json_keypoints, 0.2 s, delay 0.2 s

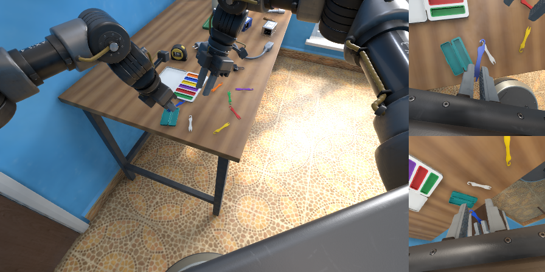R 615 -184 131, -8 38 -92, -97 -25 -2, 30. L 597 -70 103, 18 -36 -91, -88 -48 1, 11. Camera 120 -23 565, 57 -19 -80, -32 -95 0
{"right": {"points": [623.9, -228.9, 241.3, 638.7, -177.4, 131.1, 590.5, -189.7, 130.1]}, "left": {"points": [575.2, -27.1, 212.9, 583.9, -77.6, 103.3, 610.8, -62.9, 103.0]}}

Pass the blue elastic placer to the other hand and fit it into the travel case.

{"right": {"points": [617.5, -261.6, 261.2, 638.8, -215.7, 149.5, 590.7, -227.7, 146.5]}, "left": {"points": [575.5, -42.0, 210.3, 600.9, -81.5, 99.4, 615.0, -66.7, 99.3]}}
